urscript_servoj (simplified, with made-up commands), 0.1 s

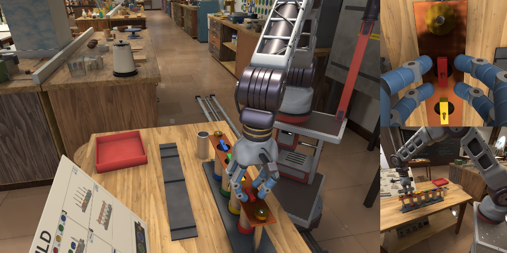R joints -6 39 83 0 58 52, 897 73 152, -1 1 -100, 70 -71 -1, 24, tips 18 -20 147, 18 20 146, -18 20 146, -18 -20 146. Torso joints 445. Base. Camera 1343 219 572, -71 -51 -48, -57 82 -2
servoj([-0.1127, 0.6791, 1.4526, 0.0072, 1.0146, 0.9028])
rq_move(207)
set_thumb([0.018, -0.020, 0.147])
set_index([0.018, 0.020, 0.146])
set_middle([-0.018, 0.020, 0.146])
set_ring([-0.018, -0.020, 0.146])
set_torso([0.445])
set_base([0.000, 0.000, 0.0000])

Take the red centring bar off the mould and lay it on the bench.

servoj([-0.1123, 0.6836, 1.4614, 0.0072, 0.9999, 0.9020])
set_index([0.018, 0.019, 0.147])
set_middle([-0.018, 0.019, 0.147])
set_ring([-0.018, -0.019, 0.147])
set_base([0.000, 0.000, 0.0001])
